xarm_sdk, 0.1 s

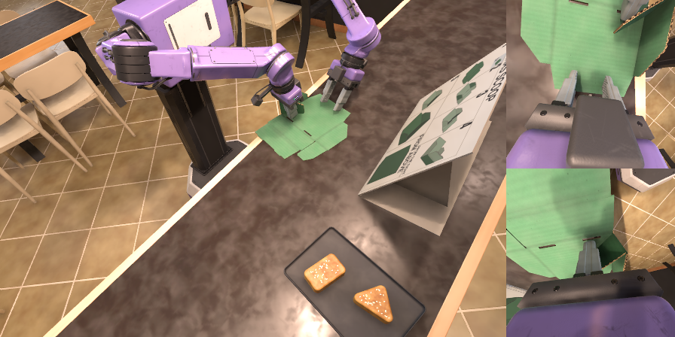R 517 5 28, 3 22 -98, -97 23 2, 0. L 589 118 20, -13 -48 -87, -97 26 0, 50. Base. Camera 948 -538 647, -49 38 -78, 74 65 -15
right.set_servo_cartesian([516.9, 4.6, 27.7, 178.9, 12.8, -103.6])
right.set_gripper_position(0)
left.set_servo_cartesian([589.4, 118.0, 19.8, -179.8, -30.0, -105.2])
left.set_gripper_position(448)
base.move(0.0, 0.0, 0.0)

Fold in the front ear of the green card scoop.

right.set_servo_cartesian([507.0, 34.0, 21.5, 176.2, 15.7, -104.0])
left.set_servo_cartesian([588.4, 116.6, 9.6, -180.0, -30.1, -105.4])
left.set_gripper_position(457)
base.move(0.1, 0.0, 0.0)
